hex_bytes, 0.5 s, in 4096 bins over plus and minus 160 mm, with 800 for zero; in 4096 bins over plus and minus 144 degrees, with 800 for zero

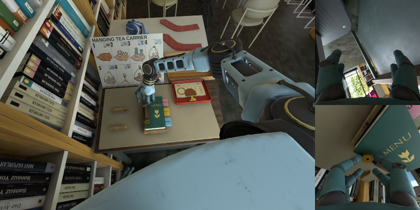R -76 650 395, -24 94 -24, 71 0 -70, 23, tips 18 -19 131, 19 20 131, -19 20 131, -19 -19 131. L -137 881 11, 52 66 54, -30 -46 84, 112, tips 19 66 131, 19 -66 131, -19 -66 131, -19 66 131. Base. Head -27 60. Camera 1530, 0 87 50, 100 0 0

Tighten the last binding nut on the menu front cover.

8167A280187C803953F1D8038787D18007447B28007427B88008C07B9800800800800800800000800800800800800800800800800800800800800800800800800
